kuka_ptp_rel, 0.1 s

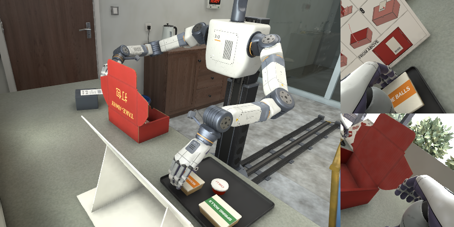R joints 40 58 -40 92 102 -35 -38, 636 -270 943, 36 34 -87, 65 58 50, 65, tips 15 7 124, 21 86 125, 4 86 125, -13 87 122, -27 89 109. L joints 51 39 -39 61 50 -58 5, 716 387 836, -1 0 -100, -100 5 1, 66, tips 15 -3 125, 21 -84 125, 4 -83 125, -12 -86 122, -28 -103 103. Torso joints 676. Base. Camera 1162 823 1366, -58 -69 -44, -78 62 6

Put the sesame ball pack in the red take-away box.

R: PTP_REL {A1 0.15, A2 0.00, A3 -0.04, A4 0.02, A5 -0.09, A6 -0.08, A7 0.18}
L: PTP_REL {A1 -0.51, A2 1.59, A3 -1.22, A4 5.65, A5 -1.22, A6 -2.11, A7 4.96}
L: GRIP(50.9)
SET_torso({t1 -1.0})
